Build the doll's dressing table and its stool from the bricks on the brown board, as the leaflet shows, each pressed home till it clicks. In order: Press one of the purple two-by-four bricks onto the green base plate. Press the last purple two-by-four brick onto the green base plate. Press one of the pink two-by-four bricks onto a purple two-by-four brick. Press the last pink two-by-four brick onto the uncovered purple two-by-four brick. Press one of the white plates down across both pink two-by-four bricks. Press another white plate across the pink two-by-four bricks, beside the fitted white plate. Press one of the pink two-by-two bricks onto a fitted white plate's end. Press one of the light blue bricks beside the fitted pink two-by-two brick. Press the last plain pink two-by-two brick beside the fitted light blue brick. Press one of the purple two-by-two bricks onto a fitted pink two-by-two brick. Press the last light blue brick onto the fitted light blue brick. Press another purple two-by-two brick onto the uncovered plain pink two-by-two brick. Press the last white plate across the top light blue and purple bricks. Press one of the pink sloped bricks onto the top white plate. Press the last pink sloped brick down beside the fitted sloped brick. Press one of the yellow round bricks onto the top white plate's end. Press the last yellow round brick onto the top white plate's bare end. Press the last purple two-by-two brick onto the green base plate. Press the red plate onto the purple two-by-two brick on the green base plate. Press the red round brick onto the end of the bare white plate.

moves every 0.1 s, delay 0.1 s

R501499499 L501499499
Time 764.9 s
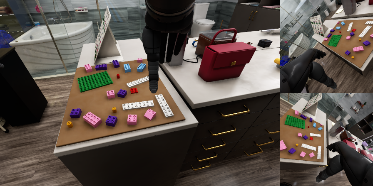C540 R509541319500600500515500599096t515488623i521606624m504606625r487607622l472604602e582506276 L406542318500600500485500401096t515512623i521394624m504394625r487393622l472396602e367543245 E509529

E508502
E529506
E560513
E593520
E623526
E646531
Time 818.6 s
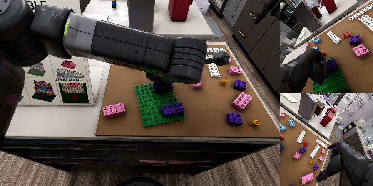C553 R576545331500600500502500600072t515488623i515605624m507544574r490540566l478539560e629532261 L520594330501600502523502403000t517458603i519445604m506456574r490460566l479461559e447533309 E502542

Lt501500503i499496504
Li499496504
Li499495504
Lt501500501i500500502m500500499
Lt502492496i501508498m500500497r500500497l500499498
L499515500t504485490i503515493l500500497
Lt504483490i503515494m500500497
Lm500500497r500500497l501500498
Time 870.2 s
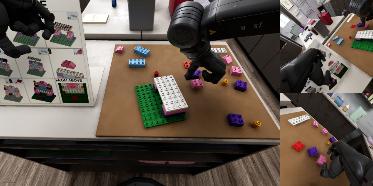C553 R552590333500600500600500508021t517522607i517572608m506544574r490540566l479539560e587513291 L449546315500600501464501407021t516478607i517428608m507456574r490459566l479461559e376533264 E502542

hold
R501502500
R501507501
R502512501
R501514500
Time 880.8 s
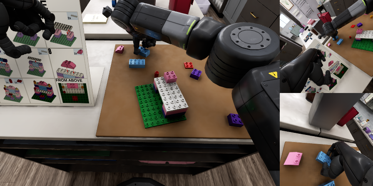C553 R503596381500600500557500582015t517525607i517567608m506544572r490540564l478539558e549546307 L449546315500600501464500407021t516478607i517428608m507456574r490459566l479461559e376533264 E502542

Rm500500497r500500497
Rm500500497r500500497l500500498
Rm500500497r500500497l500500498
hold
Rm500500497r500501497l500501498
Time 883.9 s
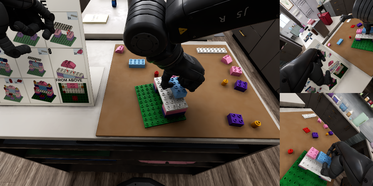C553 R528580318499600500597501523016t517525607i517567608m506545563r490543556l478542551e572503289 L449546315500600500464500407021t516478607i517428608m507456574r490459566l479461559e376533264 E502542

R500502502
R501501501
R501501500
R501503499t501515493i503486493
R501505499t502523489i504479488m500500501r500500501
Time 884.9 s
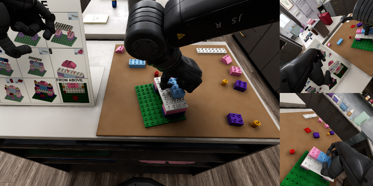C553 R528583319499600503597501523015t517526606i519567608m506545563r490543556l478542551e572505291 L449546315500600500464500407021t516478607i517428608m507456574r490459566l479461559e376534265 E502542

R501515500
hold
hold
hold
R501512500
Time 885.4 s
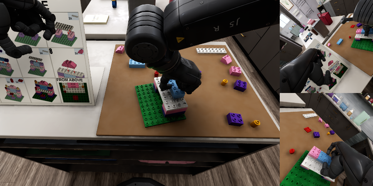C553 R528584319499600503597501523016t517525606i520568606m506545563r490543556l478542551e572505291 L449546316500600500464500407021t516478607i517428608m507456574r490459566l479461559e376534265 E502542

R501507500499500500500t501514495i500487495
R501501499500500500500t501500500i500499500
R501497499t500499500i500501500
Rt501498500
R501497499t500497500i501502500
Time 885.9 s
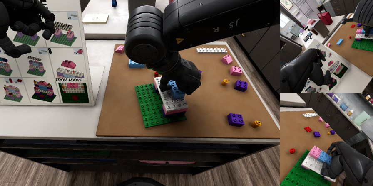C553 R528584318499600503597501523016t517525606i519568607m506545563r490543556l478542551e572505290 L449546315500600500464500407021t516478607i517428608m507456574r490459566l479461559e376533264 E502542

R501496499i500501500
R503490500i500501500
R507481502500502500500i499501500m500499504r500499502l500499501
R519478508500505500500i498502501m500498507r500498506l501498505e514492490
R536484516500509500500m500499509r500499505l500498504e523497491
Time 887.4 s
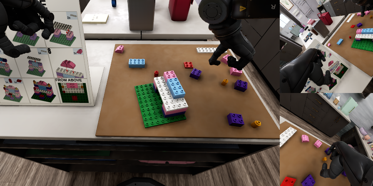C553 R574583343499600501598501482020t517522606i517572608m506543574r490540566l478539559e595513287 L449545315500600500464500407021t516478607i517428608m507456574r490459566l479461559e376533264 E502542

R540512519500510499500
R528511512500507499500
R516509506
R507504502500501500500
hold
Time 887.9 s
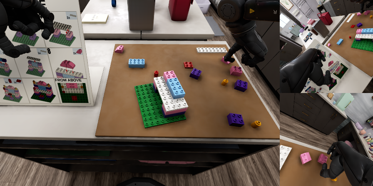C553 R591589351500600500595500469020t517522606i517572608m506543574r490540566l478539559e597520289 L449545315500600500464500407021t516478607i517428608m507456574r490459566l479461559e376533264 E502542

hold
hold
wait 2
R499499499
hold
hold
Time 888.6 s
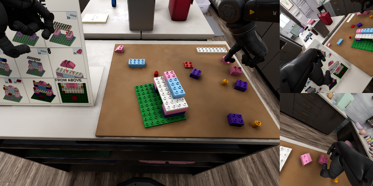C553 R592590352500600500595500468020t517522606i517572608m506543574r490540566l478539559e597521290 L449545315500600500464500407021t516478607i517428608m507456574r490459566l479461559e376533264 E502542

R500499499
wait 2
R502501496501498500500
R503503494501496500500
R504505494500496500500
R503507496500497500500
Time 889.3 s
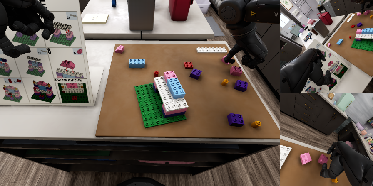C553 R592590351500600500596500471020t517522606i517572608m506543574r490540566l478539559e599520289 L449545315500600500464500407021t516478607i517428608m507456574r490459566l479461559e376533264 E502542

R502510498e506510501
R501511498i500499500e506513503
R500509499t500503500i500497499m500500499
R500505499t499500500i500499500m499500500
Rt500501500m499500500
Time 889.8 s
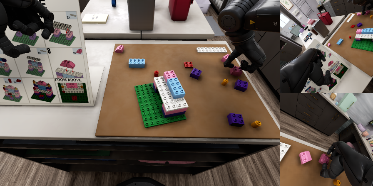C553 R593595350500600500596500473019t517523606i517571608m506543574r490540566l478539559e601524289 L449545315500600500464500407021t516478607i517428608m507456574r490459566l479461559e376533264 E502542

Rm500500501
hold
Rt500504500i500495500
Rt500505500
Ri500495500
Rt500500499i500498499
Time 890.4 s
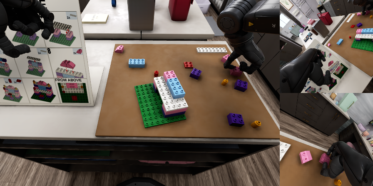C553 R593595350500600500596500473015t517525607i517568608m506543575r490540566l478539559e601524289 L449545315500600500464500407021t516478607i517428608m507456574r490459566l479461559e376533264 E502542

Rt500504498i501494497m500500498r500500498l501500499
Rt501509496i502490495m500500497r500500497l501500497
Rt501511496i502490495m500500497
Rt501512496i502489495m500500497r500500497l501500497
Rm500500497r500500497l501501498
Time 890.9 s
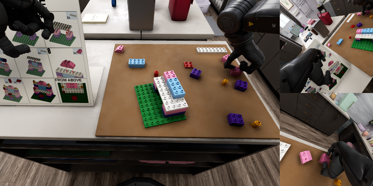C553 R593595350500600500596500473015t517525607i517567608m506544572r490540563l479539557e601524289 L449545315500600500464500407021t516478607i517428608m507456574r490459566l479461559e376533264 E502542

Rm500500497l501501498
Rm500500497r500500497l500500498
R500498499
R500489499m500500497r500501497l500500498
R498478497
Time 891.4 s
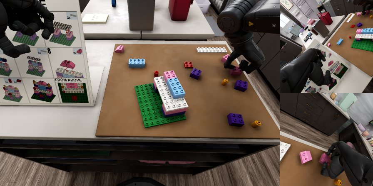C553 R593595350500600500596500473015t517525607i517567608m506544568r491540559l479539554e601524289 L449545315500600500464500407021t516478607i517428608m507456574r490459566l479461559e376533264 E502542

R490465492501498500500t501512495m500500497l500501498
R479458484500495500500
R467460476500492500500m500501498r499501499l500501499
R460469471500491500500
R454477467500489500500e493479490
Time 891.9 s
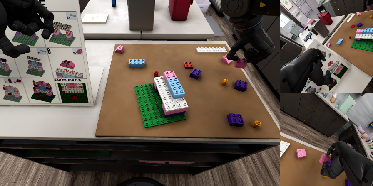C553 R586580345500600501598500478015t517525607i517567608m506544564r490541557l479541552e601516285 L449545315500600500464500407021t516478607i517428608m507456574r490459566l479461559e376533264 E502542

R453481466500489500500i502489496m500501499r500501499l500501499e490480493
R452483465499489500500e487480494
R452483465499489501500
R452483465499489501500
R452483466500489501500e476476494
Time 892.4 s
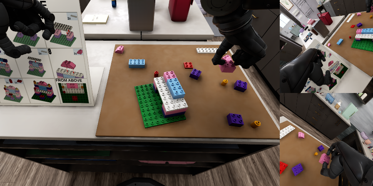C553 R564572329500600501600500496016t517525607i518567608m506545563r490542556l478542551e597507281 L449546315500600500464500407021t516478607i517428608m507456574r490459566l479461559e376533264 E502542

R453484466500489500500e470471491
R452484465500488500500e468473491
R452493465499488500500e469483497
R455505468499489501500e470490503
R467524476499492501500e474499510
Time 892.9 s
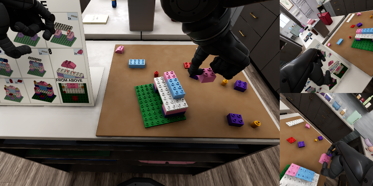C553 R541565313500600501599499515016t517526607i518567608m506545563r490542556l478542551e584496278 L449546315500600500464500407021t516478607i517428608m507456574r490459566l479461559e376534264 E502542

R480537485e479507516
R492538492500498501500
R498528497500499501500
R501514498
R501505499
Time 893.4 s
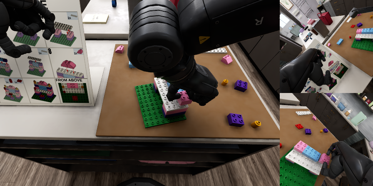C553 R531579306500600501597500523016t517526607i518567608m506545563r490542556l478542551e575498283 L449546315500600500464500407021t516478607i517428608m507456574r490459566l479461559e376533264 E502542

hold
hold
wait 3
R502499499
hold
hold
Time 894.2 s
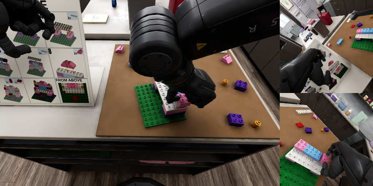C553 R531580306499600501597500523016t517526607i518567608m506545563r490542556l478542551e574499284 L449546315500600500464500407021t516478607i517428608m507456574r490459566l479461559e376533264 E502542

hold
R501501500501500501500
R501503501
R501503501501501501500
R501502501
R501502500
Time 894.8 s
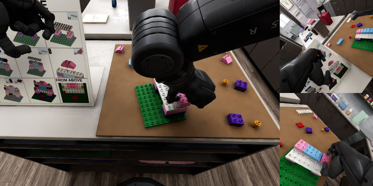C553 R531581306499600501597501523016t517526607i518567608m506545563r490542556l478542551e575499285 L449546315500600500464500407021t516478607i517428608m507456574r490459566l479461559e376533264 E502542

R501503500t502514494i502487494r500501500
R501505499t502516493i502485492
R501506499i502484492
R501509499
R501510499i503484493
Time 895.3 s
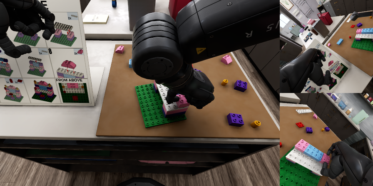C553 R531583307498600502597501522016t517526607i517568608m506545563r490543556l478542550e575500286 L449546315500600500464500407021t516478607i517428608m507456574r490459566l479461559e376533265 E502542

hold
hold
R501507499
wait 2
R501503499t500508497i501491497
R501500499500500500500t500500501i500499500
R502499499t500499500i500501500
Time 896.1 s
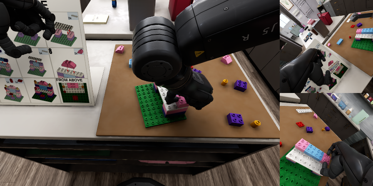C553 R531583307498600502597501523016t518525606i517568607m506545563r490543556l478542550e575500286 L449546315500600500464500407021t516478607i517428608m507456574r490459566l479461559e376533265 E502542

R502496499t500498500i500502500
R507486501500498500500t500497500i500503500
R514477505500494500500t500497500e518491486
R531480512500487500500i500502500m500499502r500499501l500499501e537496482
R547491518500481499500t499499500m500499505r500499502l501497503e553507481
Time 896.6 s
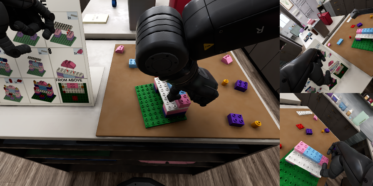C553 R533579308499600502597501526020t518522606i517570607m506545563r490543556l478542550e578499283 L449546315500600500464500407021t516478607i517428608m507456574r490459566l479461559e376533264 E502542

R557503522499477499500t499500500i499501500m500500506r500498506l500499504e564518480
R559509523500476499500m500500506r500499504l500499503e564524477
R558512523500476499500m500500506r500499507l500500506e564531474
R558512523500476499500m500499505e566543471
R557512523500476499500e565555468
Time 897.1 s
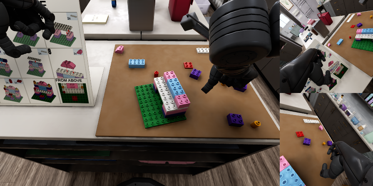C553 R557580318499600501582501558021t517522606i517572607m506544571r490541562l478540555e606507273 L449546315500600500464500407021t516478607i517428608m507456574r490459566l479461559e376533264 E502542

R558512523500476499500r500500502e557557464
R556513522501477499500m500500501
R551513520501479499500
R538514516501484499500e522535474
R525512511501489499500e513526484
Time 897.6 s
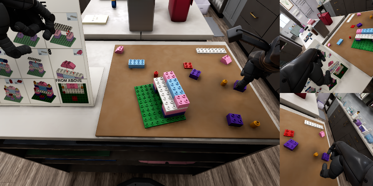C553 R583586329500600500554501584021t517522606i517572607m506544574r490541566l478540559e630530257 L449546315500600500464500407021t516478607i517428608m507456574r490459566l479461559e375534264 E502542

R512508505
hold
R500499499500500500500
hold
hold
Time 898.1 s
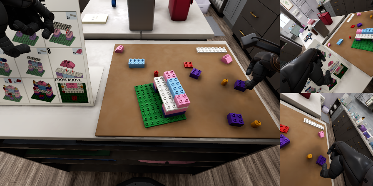C553 R590589332500600500546500589021t517522606i517572607m506544574r490541566l478540559e634537252 L449545315500600500464500407021t516478607i517428608m507456574r490459566l479461559e376533264 E502542

hold
hold
hold
R498499499
hold
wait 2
